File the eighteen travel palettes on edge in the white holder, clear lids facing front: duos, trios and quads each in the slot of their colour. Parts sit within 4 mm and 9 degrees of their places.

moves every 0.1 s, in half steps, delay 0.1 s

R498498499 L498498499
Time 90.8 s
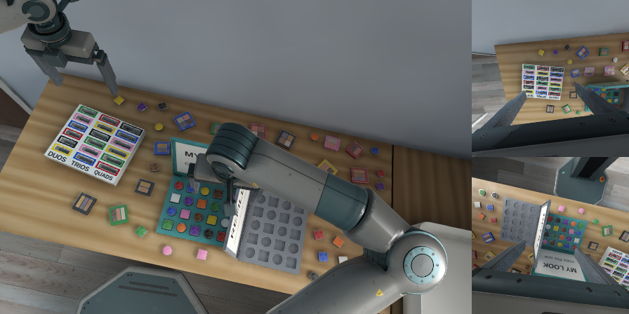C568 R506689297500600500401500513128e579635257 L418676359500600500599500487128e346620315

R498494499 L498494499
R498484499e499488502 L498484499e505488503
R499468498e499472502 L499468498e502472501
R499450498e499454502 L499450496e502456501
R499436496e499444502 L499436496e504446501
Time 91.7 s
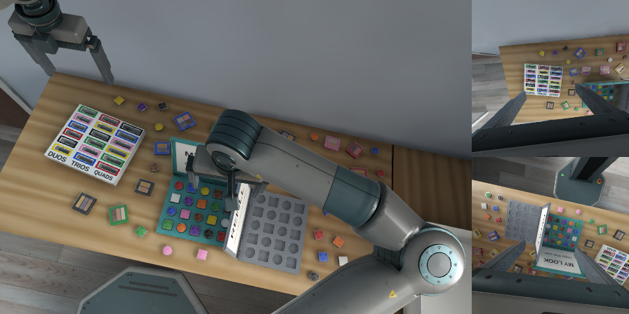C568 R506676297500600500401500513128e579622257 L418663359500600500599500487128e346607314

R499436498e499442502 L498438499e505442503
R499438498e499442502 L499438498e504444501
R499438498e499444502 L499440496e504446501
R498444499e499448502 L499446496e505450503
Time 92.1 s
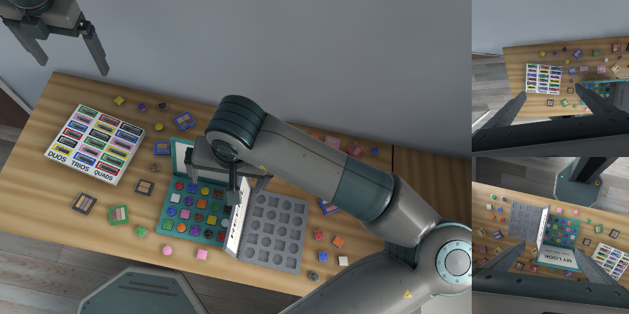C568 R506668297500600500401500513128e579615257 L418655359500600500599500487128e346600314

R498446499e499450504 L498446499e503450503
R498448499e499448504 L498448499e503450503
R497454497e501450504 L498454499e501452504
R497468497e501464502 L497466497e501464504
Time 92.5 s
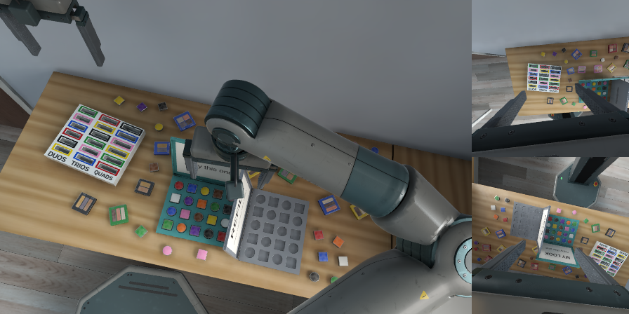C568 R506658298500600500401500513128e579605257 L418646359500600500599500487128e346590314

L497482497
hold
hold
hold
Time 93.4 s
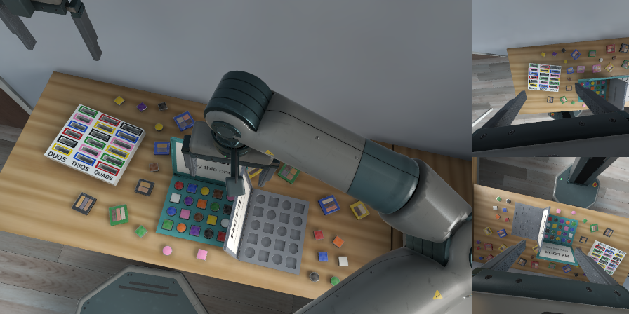C568 R505656297500600500401500513128e578602258 L418643359500600500599500487128e346587315

R423552499500506500500
R399568499500506500500 L498498499
R384578499500508500460e426520598
R376584499500508500460e413520603
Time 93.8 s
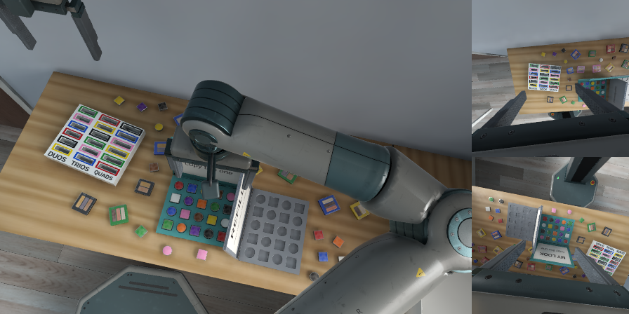C568 R494664298500600500401500516128e570605270 L418643359500600500599500487128e346587315

R371588498500508500460
R371588498502508501475
R371588498502508501500
R371588498501508502500
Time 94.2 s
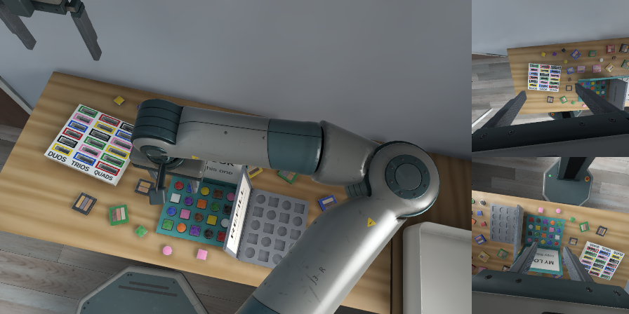C568 R477677298501600499402501520064e559607282 L417643359500600500599500487128e346587315

R371590498501508502500
R369590499501508502500e374556578
R371588498501510502500
R371588498502510501500
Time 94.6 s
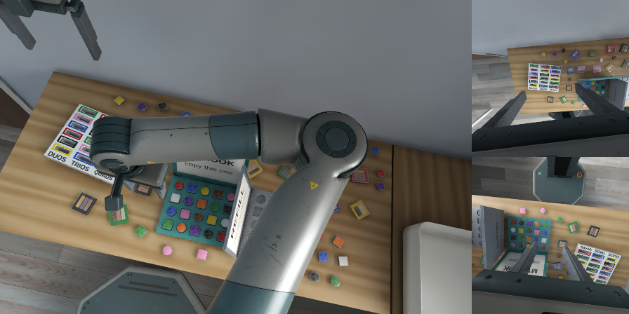C568 R454692298501600500403501525064e535617299 L417643359500600500599500487128e346588314

R373588498502510501500
R371588498502508501500
R373590498501508502500
R374592500501508502500
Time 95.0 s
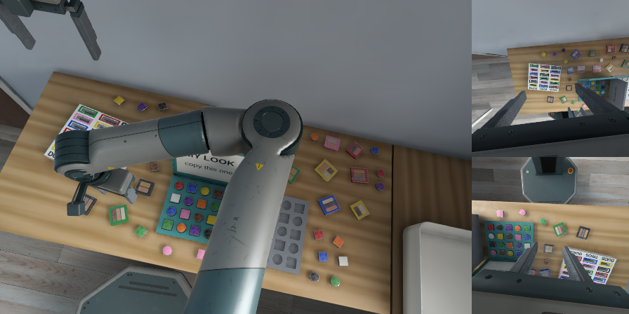C568 R434706298501600500405501530064e514628306 L417643359500600500599500487128e346588314

R378594501501508502500
R380596500502508501500
R384600499502508501500
R396602498502508501500
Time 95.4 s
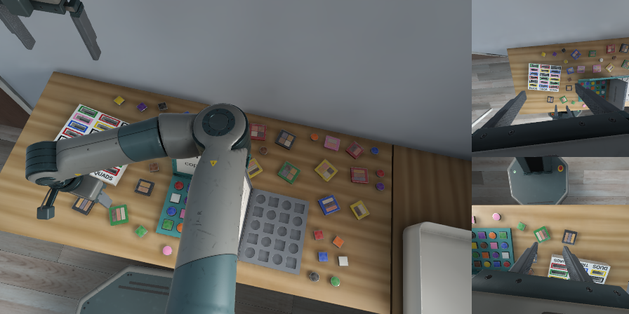C568 R415721298501600500406501534064e495640308 L417643359500600500599500487128e346588314

R411600498502508501500
R434584499
R454566499501506502500
R475540500
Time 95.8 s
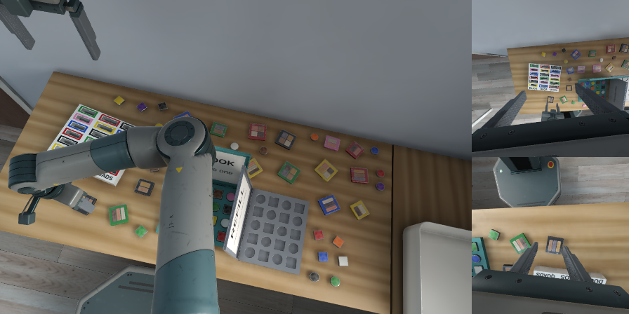C568 R401736298501600500407501538064e482650306 L417643359500600500599500487128e346588314

hold
hold
hold
hold
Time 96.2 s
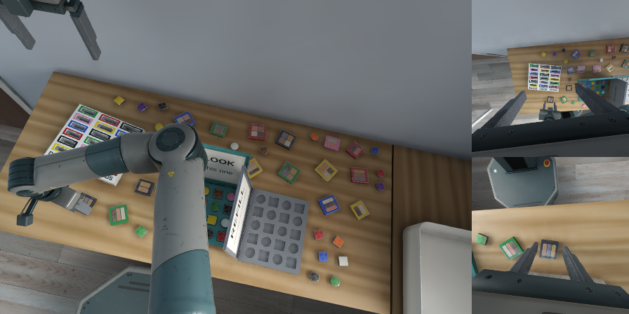C568 R399740298500600500408500539064e481652306 L417643359500600500599500487128e346588314

hold
hold
R503498497
R503496497
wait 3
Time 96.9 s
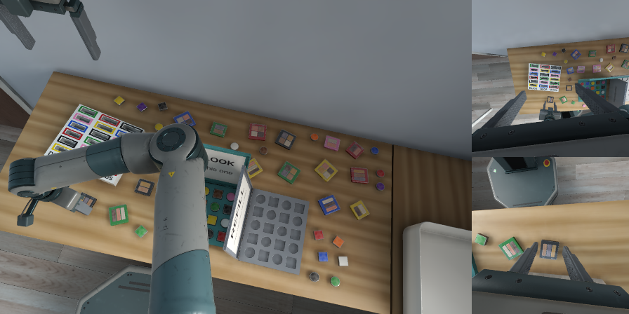C568 R399740298500600500408500539064e481652306 L417643359500600500599500487128e346588314

hold
R503506497
R503514497
R503528497502498499500
R504534499
R504534499
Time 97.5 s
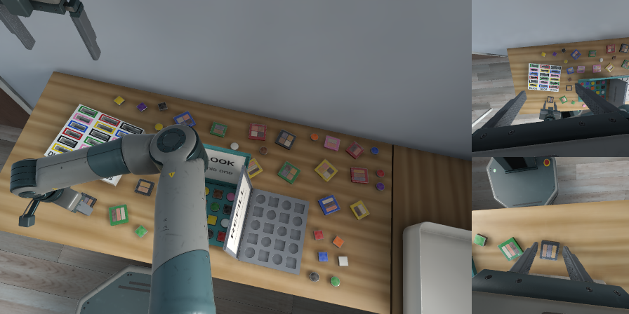C568 R399742298500600500408500539064e481653306 L417643359500600500599500487128e346588314

R501528498
R501518498
hold
hold
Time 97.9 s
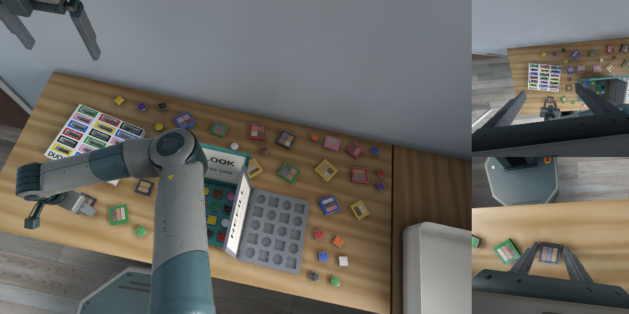C568 R400747298500600500408500538064e480656305 L417643359500600500599500487128e346588314

hold
R501498498500500500476
hold
hold
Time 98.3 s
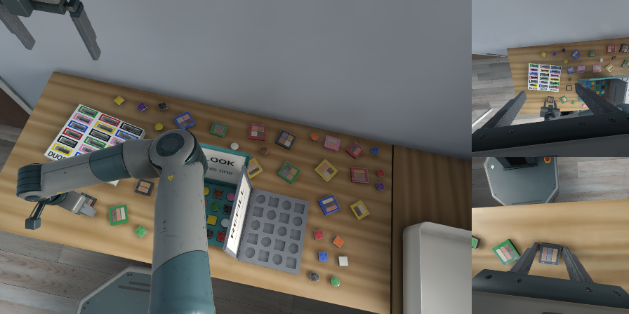C568 R400747298500600501408500538051e480656305 L417643359500600500599500487128e346588314

hold
R502494499 L501502496
R502484499502498501500 L500510492496498499500
R504470499505494503500 L498524484488494495500
R504452501509488504500 L493542475480488493500
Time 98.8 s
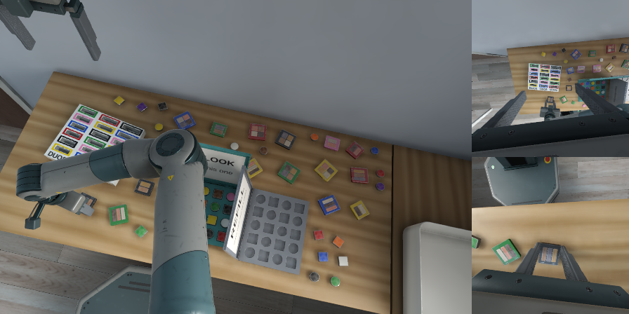C568 R400746298500600501407500538051e481655305 L417644359500600499599500488128e346589315

R509438502514480505500 L491558465473484491460
R513426503520472505500 L488572460466480488460
R518420506524466506500 L486580454462478487475
R524420506528464505500 L486584452458476488500e472574511
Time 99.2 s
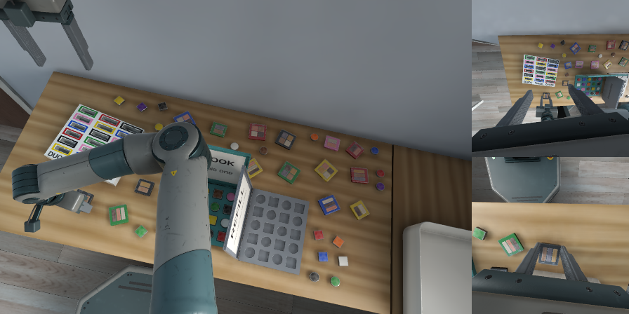C568 R401737299497600509404495527051e484647307 L415653354506599485600493497088e341598316

R529420509528462505500 L487584450456476491500
R534424512530462505500 L487584450454478491500
R539424515530464503500 L488584447455478493500
R541428516531464500500 L486586448455478493500
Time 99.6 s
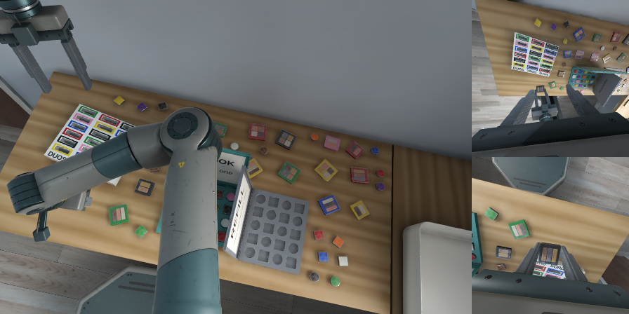C568 R404727300491597521401489509051e489639309 L413665348514593466599489510082e338606317

R542428518532464498500 L488584447455480495500
R542430520532464498500 L488584445453480496500
R540430525534464495500 L491582442454480497500e490582503
R535432532534466495500 L493580440454482497500e494582500
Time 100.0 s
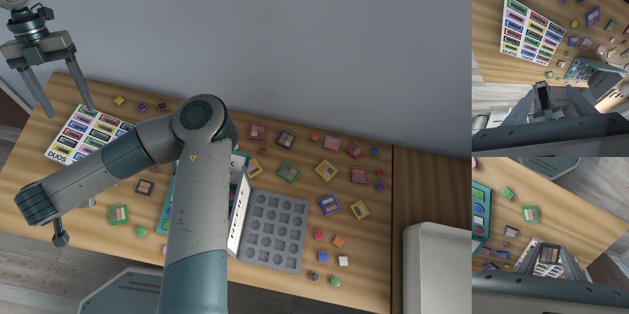C568 R411714304485592537402490485051e497626309 L411680339523580444596490525082e333623318

R527436541532468496500 L498574436456484499500e495578497
R517442549530472494500 L503566431459486500500e497576497
R505452550524478496500 L509554430465488501500e492564492
R497460550519484495500 L512540435473492501500e494550493
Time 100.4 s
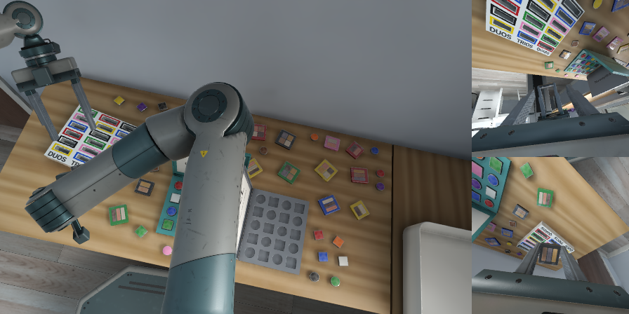C568 R415705310480585549406497467051e502617308 L411691329529565429594496535082e332634317

R494472539 L512524449484494500500e497532497
R494484524 L510514466
R497492513504498501500 L508504482496498499465
R500494506 L504500491
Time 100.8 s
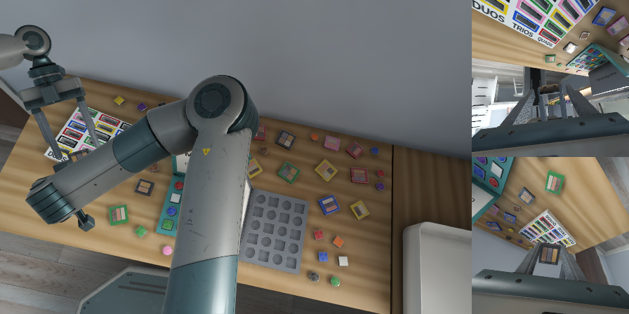C568 R414701316479582553408500462051e502614308 L412696322531558425592500538082e330638316

L501498498
L502498499500500500500
hold
L503498497500500500495
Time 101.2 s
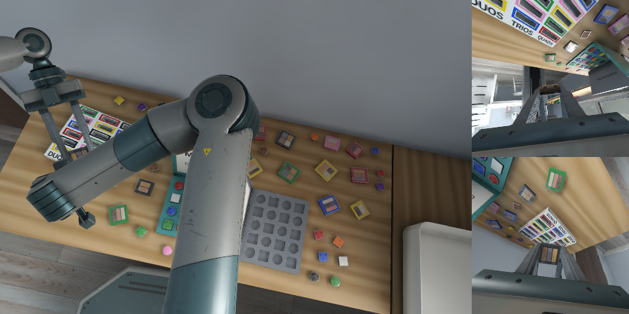C568 R414701317478582553408500462051e502613308 L412696322531557424592500538051e330638316

hold
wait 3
R499498498500498500511
hold
L501498498
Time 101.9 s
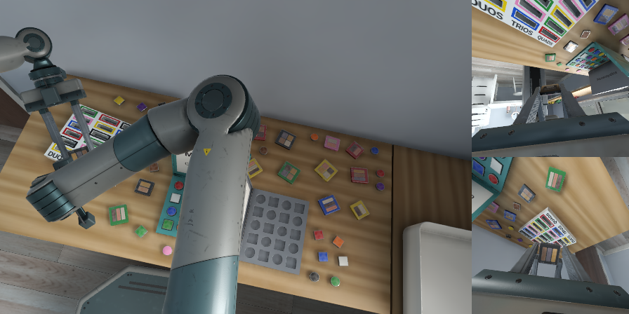C568 R414701317478582553408500461062e502613308 L412696322531557424592500538051e330638316

hold
R504496493500502500518 L498498501
R507492486499502502500 L498498507502500499500
R513488478497508505500 L494498516504502501500
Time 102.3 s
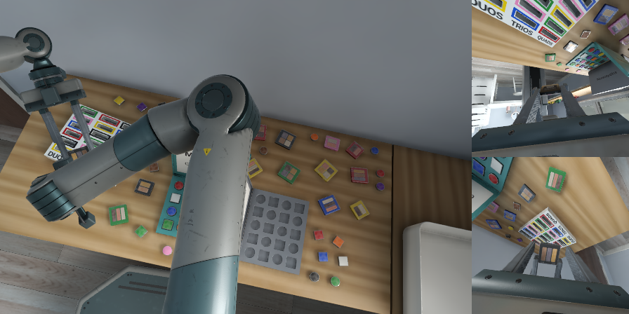C568 R414701317478582553408500462080e502613308 L412696322532557424592500538051e330638316

R522484472494514508500 L491498527510504499500
R528486472491522513500 L489498536516506498500
R532492479486532518500 L486500543522510496500
R533500491485538521500 L485504547528512495500
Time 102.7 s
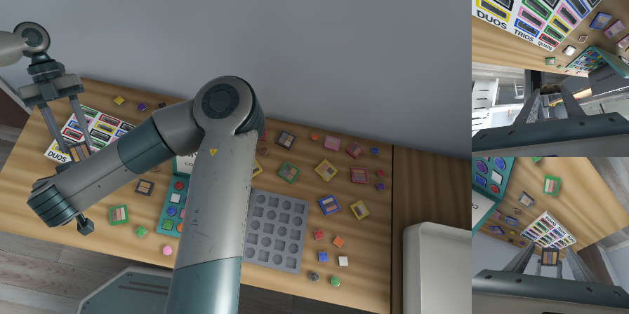C568 R418699313479583552404493471080e506614307 L410696327530562427593496536051e331636316

R531508500481542522500 L487506547532514496500
R531514508481544522500 L489510544536516495500
R528514513481544522500 L491512544536518497500
R529516515483544521500 L492516541538520496500e505476503
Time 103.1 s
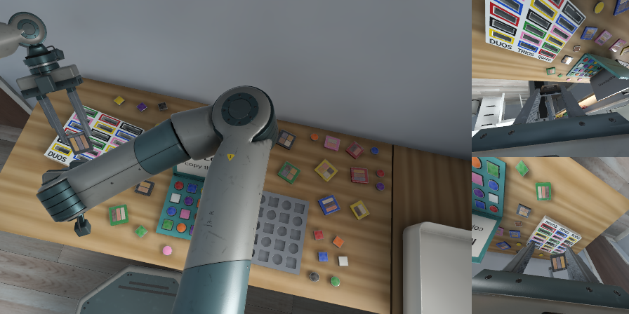C568 R422700314480586548402480495080e513620307 L408698335526573437596489527051e331634317

R525516518483544521500 L494516541537520499500
R525518518483546521500 L496518540537520499500
R525520518483546521500 L495522538537522499500
R524518521484546519482 L495522538537522499500
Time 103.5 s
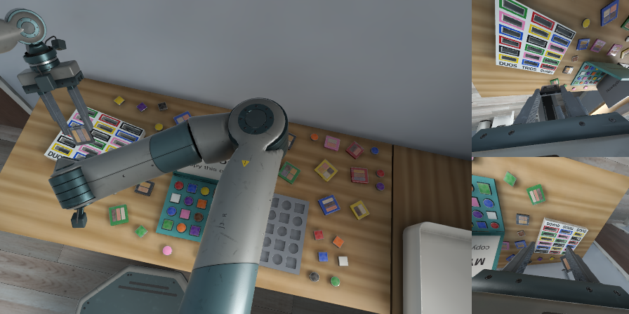C568 R425703317482588544406471518080e517625306 L407700341521583448598484515051e332631317

R524518521484546519500 L497524538535522501500
R522518521484546519500 L497524538535522501500
R522518521484548519500 L497526536534524504500
R522518521484548517500e520534491 L497526536534524504500
